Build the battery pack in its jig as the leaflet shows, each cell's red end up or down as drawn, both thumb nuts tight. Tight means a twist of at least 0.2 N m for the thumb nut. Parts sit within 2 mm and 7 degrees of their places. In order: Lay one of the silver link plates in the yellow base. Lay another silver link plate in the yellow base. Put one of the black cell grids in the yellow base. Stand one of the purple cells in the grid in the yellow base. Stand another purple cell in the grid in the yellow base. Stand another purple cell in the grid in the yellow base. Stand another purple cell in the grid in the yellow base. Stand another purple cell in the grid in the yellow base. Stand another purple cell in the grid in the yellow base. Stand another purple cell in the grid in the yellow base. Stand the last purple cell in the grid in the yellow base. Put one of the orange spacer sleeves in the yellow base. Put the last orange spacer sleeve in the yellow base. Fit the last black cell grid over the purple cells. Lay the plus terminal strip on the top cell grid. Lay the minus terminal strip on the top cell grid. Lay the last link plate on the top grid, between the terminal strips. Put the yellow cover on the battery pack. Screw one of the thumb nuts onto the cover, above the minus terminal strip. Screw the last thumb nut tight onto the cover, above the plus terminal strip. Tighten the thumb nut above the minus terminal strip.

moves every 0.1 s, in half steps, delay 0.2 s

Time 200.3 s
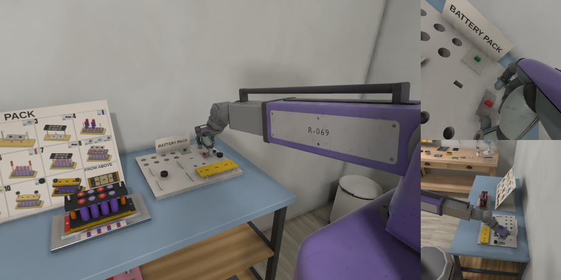C525 R495619472500600499453501588026t516517607i516579605m506536587r491531578l481532570e523563428

R502512499
R502506499
R502506499
Rt501499500
hold
Rt501501500i500498500
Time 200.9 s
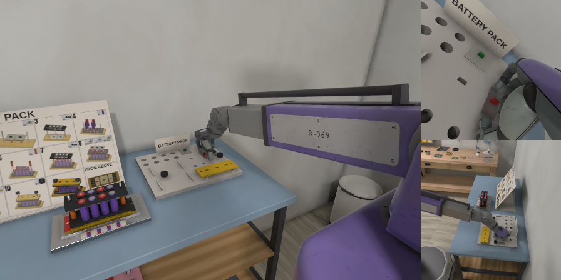C525 R495621472500600499453501588025t516518606i516579605m506536587r491531578l481532570e523565428

Rt501504498i500495500
Ri501495500
Rt500501500i500499500
Rt500502500i500496499m500499498r500500498l501500499
Rt500505499i501493498m500498496r500499496l502499496
Rt500507498i501491498m500498496
Rt501507499m500498496r500499496l502499496
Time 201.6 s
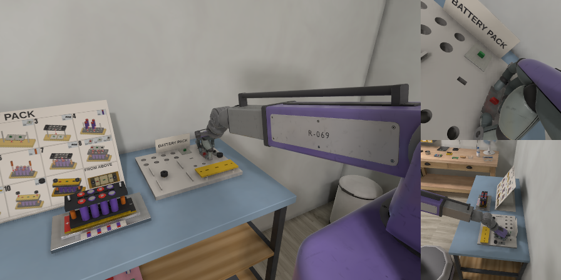C525 R495622472500600500453500588021t516521605i516577605m506536585r491531577l482532569e523565428

Rm500498496r500499496l502499496
Rm500499496r500499496l501499496
Rm501499496r500499496l501499496
Rm501499496r500499496l501500496
Rm500499496r500499496
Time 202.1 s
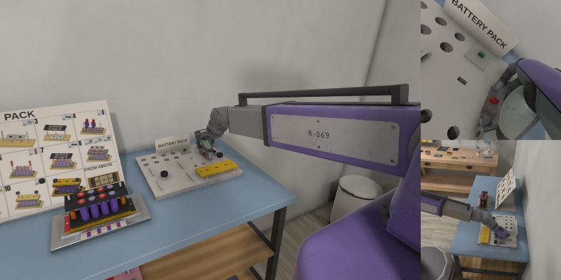C525 R495622472500600500453500588019t516521605i516577605m507533578r492529571l484530561e523565428

Rm500499496r500499496l500500498
R502502499m500499496r500499496l500500498
R502500499
R502496499m500500497r500500496l500501499
R501490497
R501476497
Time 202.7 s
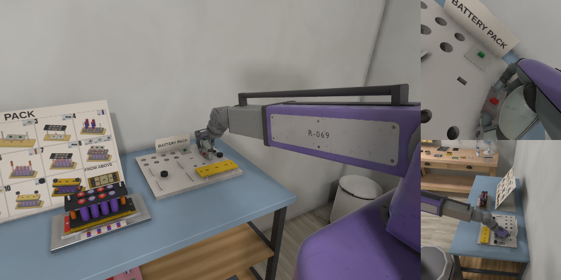C525 R495621472500600500453500588019t516521606i516577605m507531573r492528567l484530558e523565428

R499462494i501493498m500501498r500501497
R487450480
R469446460
R450454438
R440464423
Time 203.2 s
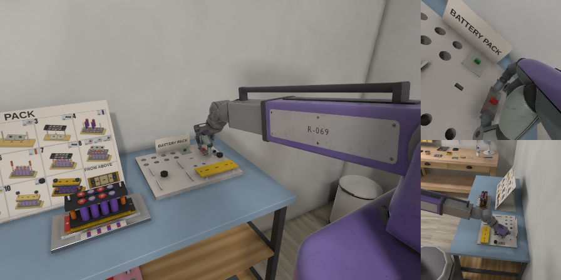C525 R492613469500600500453500588019t517520606i516576605m507533570r492529564l483531557e520557424

R434474415
R433478414
R433480414
R433482414
R434482415
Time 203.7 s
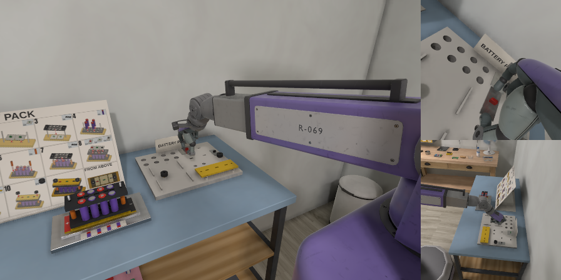C525 R476606449500600500453500588019t517520606i516576605m507533570r492529564l483531557e507551405

R433482414498498501500
R432482412
R434482415
R434482415
R433480414
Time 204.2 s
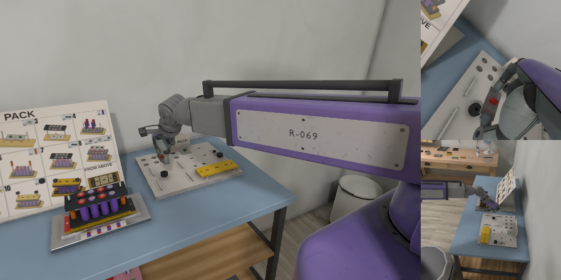C525 R456601424500600500452500588019t517520606i516576605m507533570r492529564l483531557e492547386

R432480412
R434482415
R433482414
R432480412
R433482414
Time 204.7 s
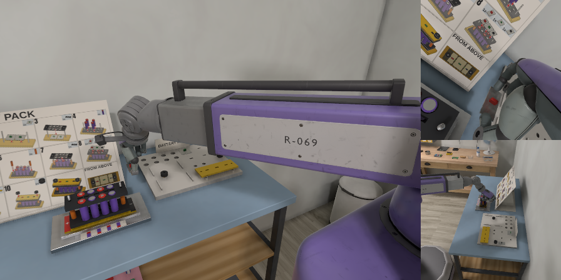C525 R440597404500600500452500588019t517520606i516576605m507533570r492529564l483531557e477544368

R433486414
R436498421
R447510431t499508497
R464522456
R483526477
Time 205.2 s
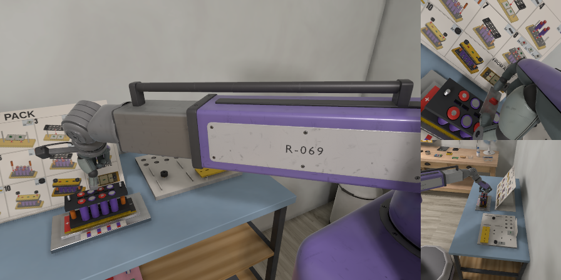C525 R422595383500600500452500588019t517520606i516576605m507533570r492529564l483531557e462543351

R496518493
hold
hold
hold
hold
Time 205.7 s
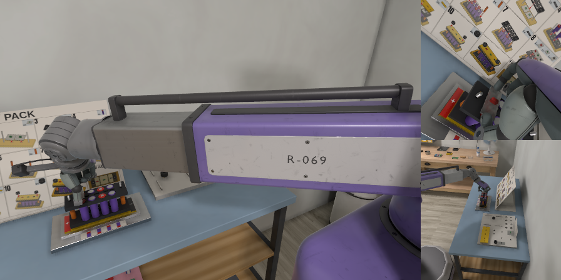C525 R418599378500600499452501588019t516521605i516577605m507533570r492529564l483531557e459546349

R503498501498500505500
R503500501497502511500
R505500502496502509500
hold
hold
hold
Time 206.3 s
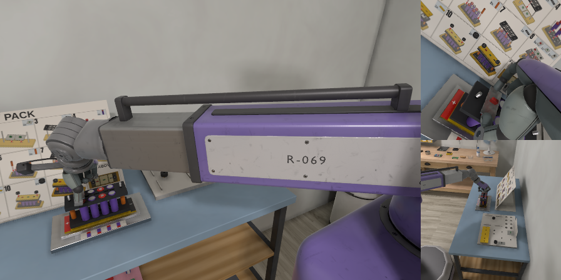C525 R419599378495600497453500588019t516521605i516577605m507533570r492529564l483531557e462546350

R502498499
R501502497
hold
R501504502
R502504504
R503504501
R502502499t501507498i501492498
